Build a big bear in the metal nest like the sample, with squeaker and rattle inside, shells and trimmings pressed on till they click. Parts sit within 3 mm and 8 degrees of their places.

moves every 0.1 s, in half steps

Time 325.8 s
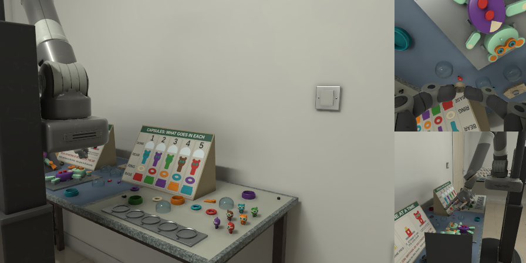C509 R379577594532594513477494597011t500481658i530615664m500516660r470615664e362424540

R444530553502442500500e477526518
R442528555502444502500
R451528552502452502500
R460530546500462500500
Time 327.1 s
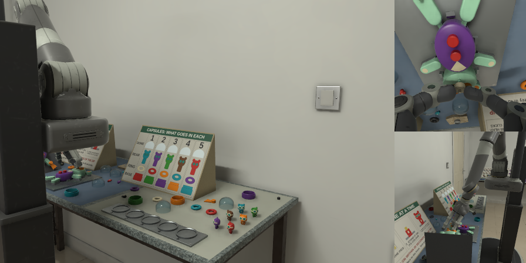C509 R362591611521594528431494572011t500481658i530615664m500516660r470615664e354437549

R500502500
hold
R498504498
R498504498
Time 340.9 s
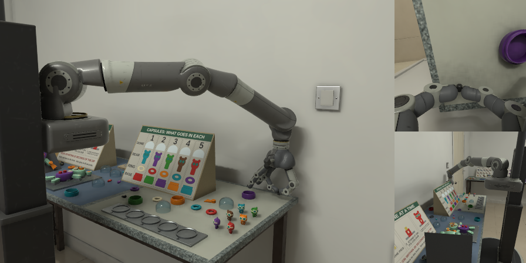C509 R581600548500600500433500574004t500484658i530616664m500512660r470619662e498492512

R500480500
R500486500
hold
hold
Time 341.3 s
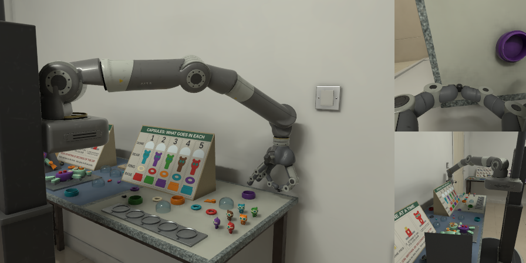C509 R581598548500600500433500574004t500484658i530616664m500512660r470619662e497490512

hold
hold
R498486498
R497470495
R488454488
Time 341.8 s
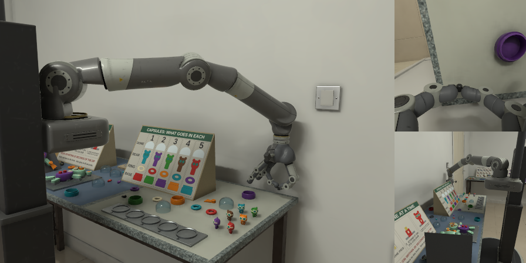C509 R581595547500600500433500574004t500484658i530616664m500512660r470619662e497486511

R475446478
R458450460
R442460448
R431470440
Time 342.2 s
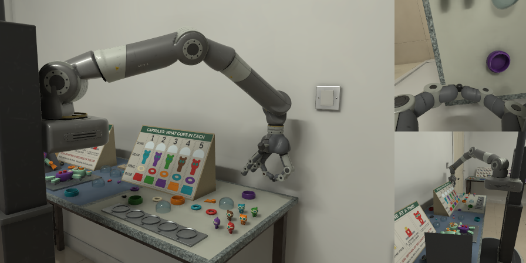C509 R574585541501600500433500574004t500484658i530616664m500512660r470619662e494466502

R422478434
R413484437
R408488444
R405492451e460436459
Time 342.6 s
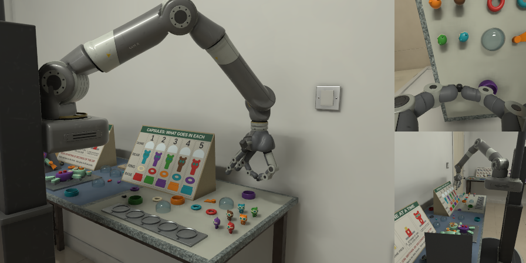C509 R556580527501600500433500574004t500484658i530616664m500512660r470619662e486447492

R402494457
R398496467
R394496478
R393498494
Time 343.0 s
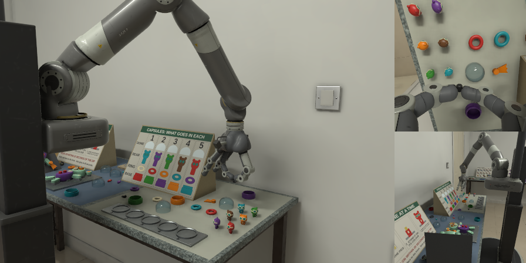C509 R534579518501600500433500574004t500484658i530616664m500512660r470619662e476434486

R395500511
R398500527
R400500540
R403500546
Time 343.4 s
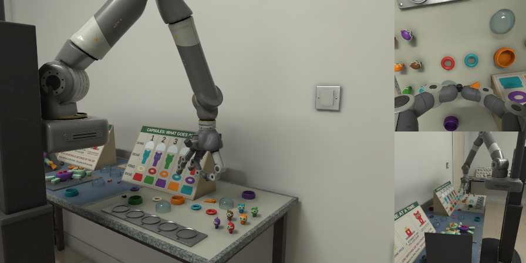C509 R511579521501600500433500574004t500484658i530616664m500512660r470619662e467425492

R406500551
R409500558
R412500562
R416500565
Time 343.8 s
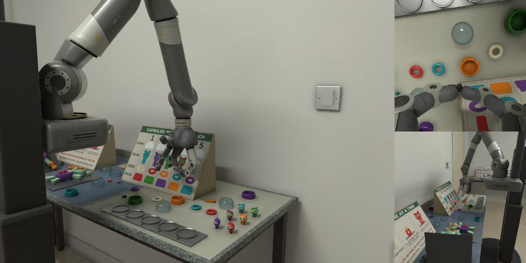C509 R487579535501600500433500574004t500484658i530616664m500512660r470619662e460420504

R418500567
R419500570
R417500569
R417500569
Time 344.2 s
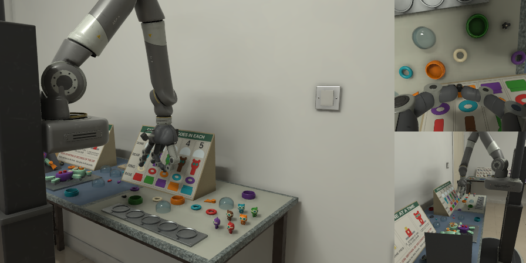C509 R469579550500600500433500574004t500484658i530616664m500512660r470619662e451418518

R416500567
R414500565
R411500560
R408500553
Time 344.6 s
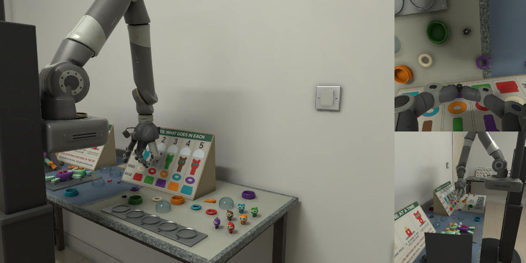C509 R449579565500600500433500574004t500484658i530616664m500512660r470619662e441418530

R405500549
R403500546
R403500544
R403500544
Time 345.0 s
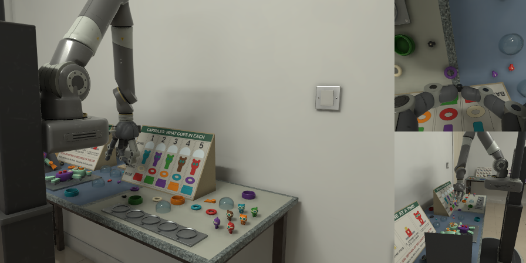C509 R427579575500600500433500574004t500484658i530616664m500512660r470619662e428418540

R403500544
R403500544
R405500549
R404502551
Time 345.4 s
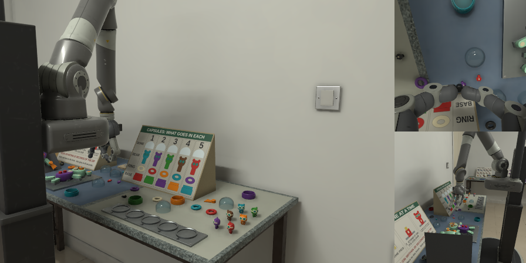C509 R406579586500600500433500574004t500484658i530616664m500512660r470619662e416420547

R405504549
R407508549
R406508551
R408510553
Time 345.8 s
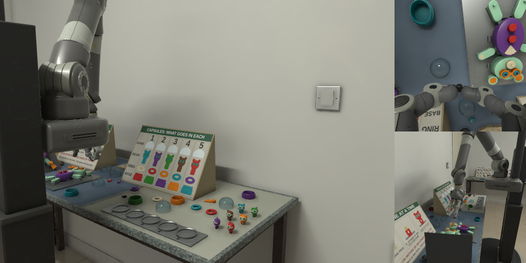C509 R387580595500600500433500574004t500484658i530616664m500512660r470619662e404424555

R410512554
R421514549
R434518544
R454522531
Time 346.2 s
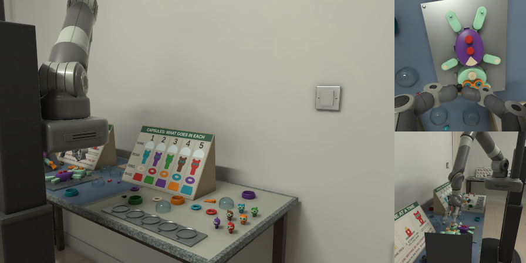C509 R366584608500600500433501574004t500484658i530616664m500512660r470620662e394432562

R475526518
R488522510
R495516503
R500508500
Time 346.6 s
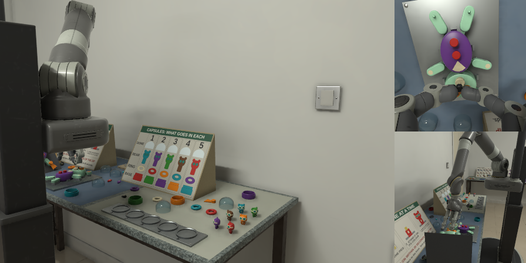C509 R362589611500600500433500574004t500484658i530616664m500512660r470620662e391437566

hold
hold
hold
R502502502
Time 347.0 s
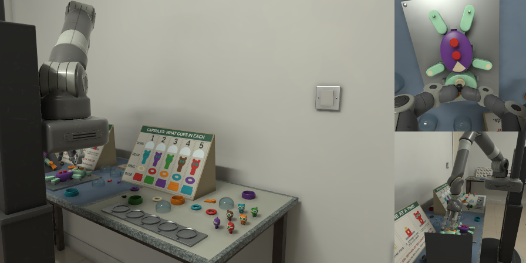C509 R362589611500600500433500574004t500484658i530616664m500512660r470620662e391437566

R502504502
R502506502
R502506502
R502506502
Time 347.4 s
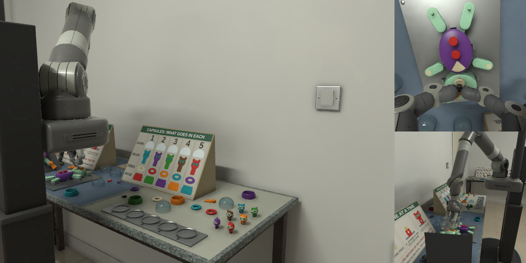C509 R363591611500600500433500574004t500484658i530616664m500512660r470620662e391438566

R500504500
R500506500
R500508500
R500506500
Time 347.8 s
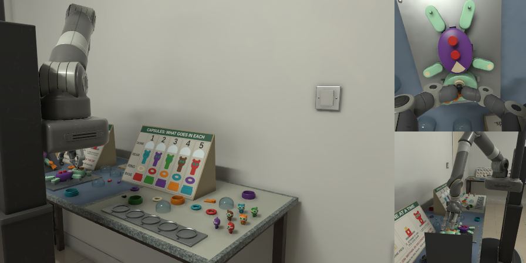C509 R363592611500600500433500574004t500484658i530616664m500512660r470620662e391439567

R500506500
hold
hold
hold
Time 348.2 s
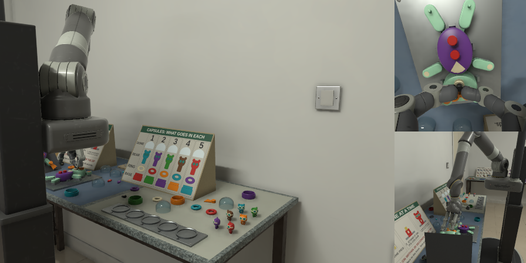C509 R363593612500600500433500574004t500484658i530616664m500512660r470620662e391439568

hold
hold
Rt500501500m500499499
Rt500500501m500499500
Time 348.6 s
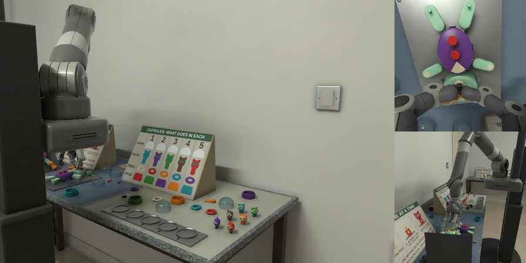C509 R363593612500600500433500574004t500484658i530616664m500512660r470620662e391439568

Rt500498500m500502500
Rt500497500m500503500
Rt500495500m500505500
Ri500503498m500506500r500501499
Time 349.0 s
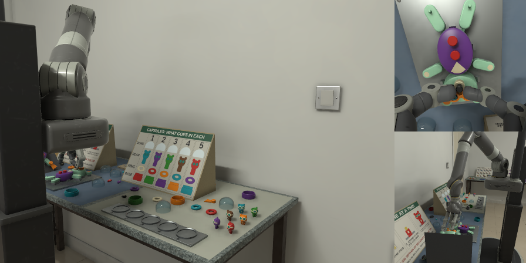C509 R363593612500600500433500574011t500481658i530616664m500515660r470620662e391440568

Ri500506496r500503497
Ri500507495r500504496
Ri500505496
hold
R500494500r500503497
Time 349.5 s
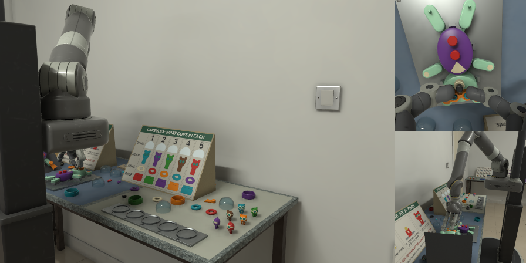C509 R363593612500600500433500574017t500479658i530623658m500519660r470619662e391440568

R500488498i500501499
R500488498t500505500i500501499m500495500r500506494
hold
Rt500505500m500495500
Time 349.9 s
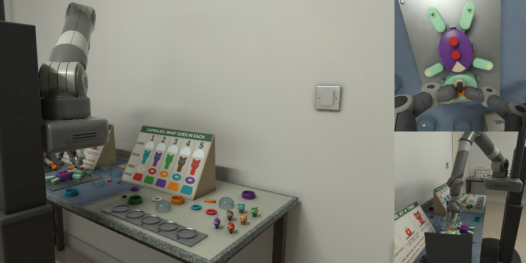C509 R363591611500600500433500574011t500482658i530623658m500516660r470618663e391438567

Rt500504500m500495500
R500498500t500504500m500495500
Rt500504500m500495500
Rt500504500m500495500
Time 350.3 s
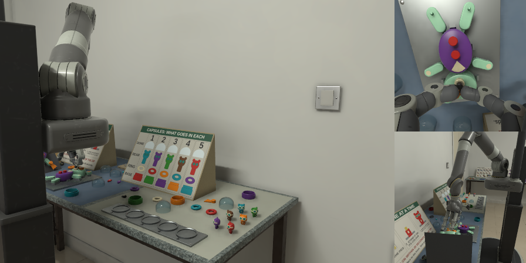C509 R363591611500600500433500574001t500486658i530623659m500510660r470619662e391438567

Rt500504499
R500504500t500500499m500499499
R500510500t500501499i500499500m500498499r500504497
R500516500i500498501r500502498
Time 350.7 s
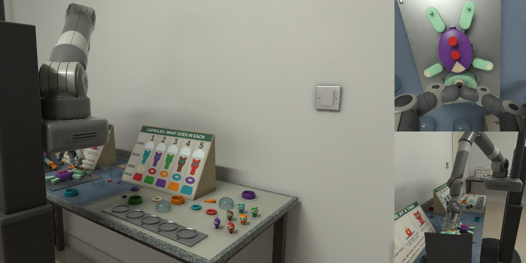C509 R363592611500600500433500574000t500488658i530622659m500508660r470619662e391439567

R500520500i500498501r500501499
R500528498i500501499
R500536498m500498500r500496503
R500540498498498500500
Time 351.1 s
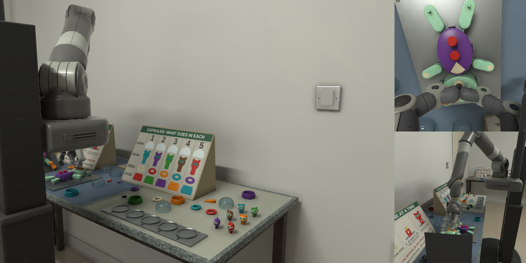C509 R362593611500600501433499574000t500488655i530616665m500508657r470620661e390440568

hold
Ri500504497r500498502
hold
hold
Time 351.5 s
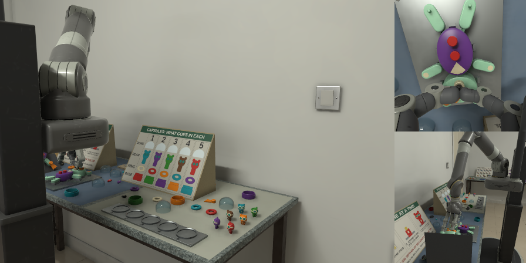C509 R362593611500600501433499574000t500487654i530617664m500508656r470617664e391440568

R502504498t500500503i500502498m500499503r500499500
R505476497t500495504i500503497m500505504r500504497
R516458487t500490503i500505496m500512503r500508493
R535448475t500489501i500508492m500514501r500508493
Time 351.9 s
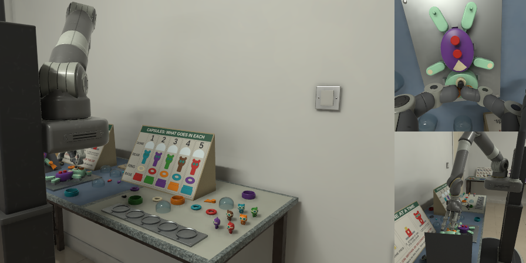C509 R363590611500600500432500574002t500485657i530618663m500511659r470619662e393436565

R560458459500502500500i500508493
R577466450i500505496m500505500r500505496
R584464447i500504496
R586462448498502500500i500501499
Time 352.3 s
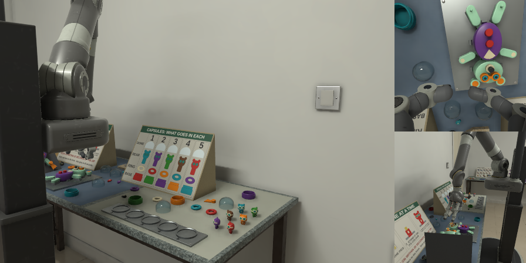C509 R380580600500600501433499574023t500476657i530624657m500523660r470623658e403425555

R588462450
R589464452498502500500
R589464452
R591464455498502500500
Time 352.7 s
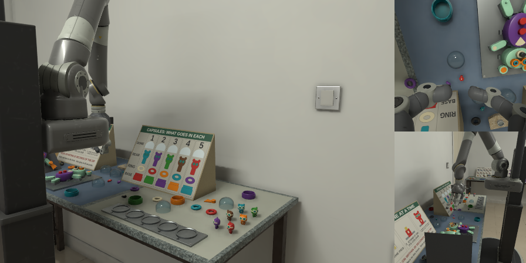C509 R400571589500600500434499575024t500475657i530625657m500523660r470625657e414416542

R591466455
R591466455498502500500
R591464456
R592464461500502498500
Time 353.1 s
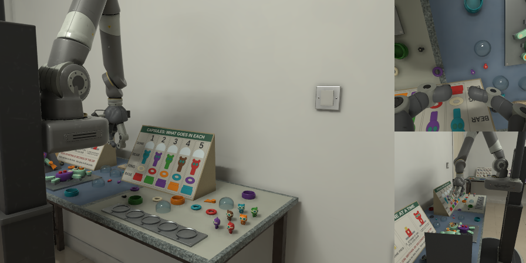C509 R418564581499600500435500576024t500475658i530625657m500523660r470625657e421410527

R591464463
R592464461498502500500
R594466459498504500500
R592472457
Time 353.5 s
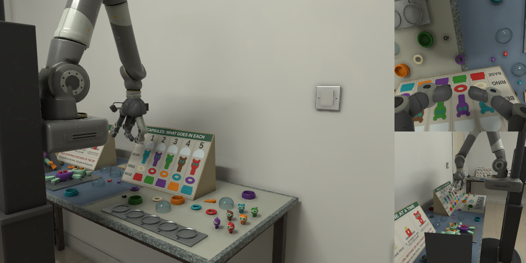C509 R441555571499600501436499577024t500475658i530625657m500523660r470625657e424406515

R590480448498502500500
R587488440498504500500
R584494435498512498500
R581498429498522498500
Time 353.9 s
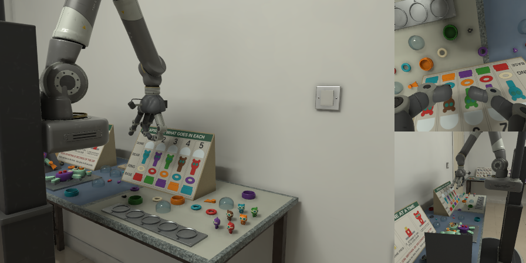C509 R461552558499600500440499580024t500475658i530625657m500523660r470625657e426405508

R577500426498532498500
R577500426500540500500
R579500428500546500500
R579502428498550498500
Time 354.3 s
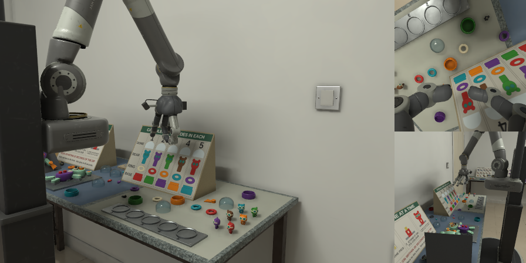C509 R478552541499600501466499594024t500475658i530625657m500523660r470625657e430405504

R577506430498554498500
R576512434498558500500
R575518438498560500500
R572526445498560498500
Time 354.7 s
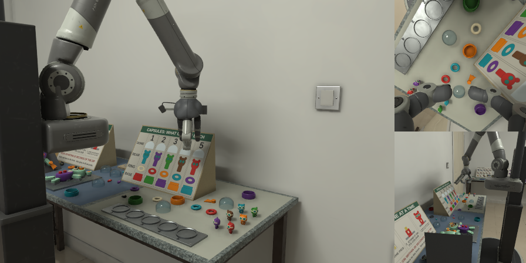C509 R494554528499600500504500600024t500475658i530625657m500523660r470625657e439408502

R566538460498558498500
R563550478500552498500
R561566510500534498500
R554576540498518498500
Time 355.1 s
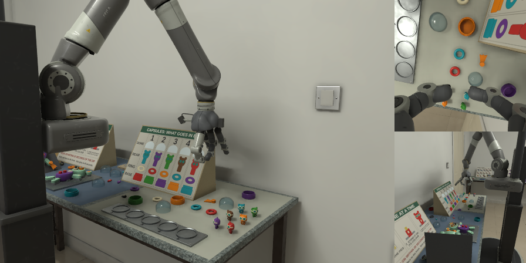C509 R510565522499600500547500588024t500475658i530625657m500523660r470625657e454417506

R539580559
R525578567500500498500
R514570559
R508562546
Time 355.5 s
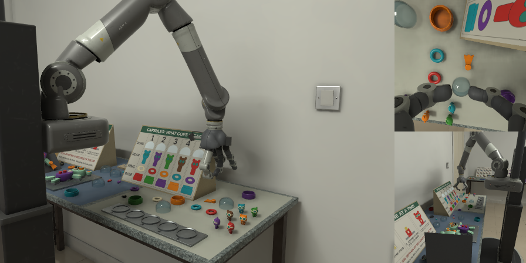C509 R517581533499600499550501587024t500475658i530625657m500523660r470625657e467430517

R503550531
R503538517
R501526508
R499516504
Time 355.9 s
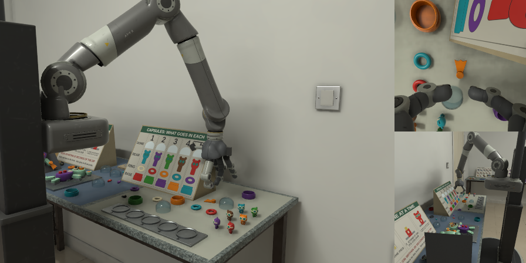C509 R518592538500600500549500587024t500475658i530625657m500523660r470625657e472437521

R500506502
hold
R500500500
hold
R500502502
R500514500
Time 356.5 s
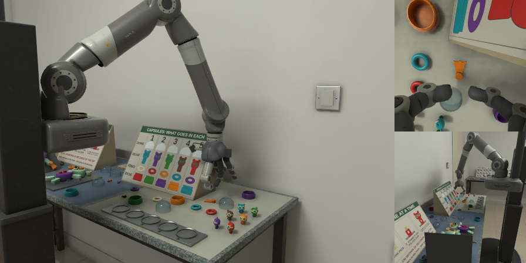C509 R518593539500600500549500587024t500475658i530625657m500523660r470625657e473437521

R498528500
R498538500
R500542500
R500536498
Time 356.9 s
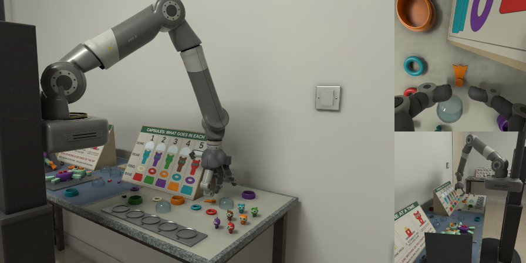C509 R518599539500600500549500587024t500475658i530625657m500523660r470625657e477443523

R500528498
R500518500
R498510500
hold
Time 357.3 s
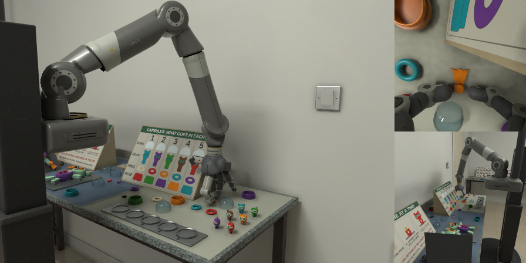C509 R518605538500600500549500587024t500475658i530625657m500523660r470625657e479446523

R500500500
Rt500504500m500496500
Rt500505500m500495500
Rm500495500
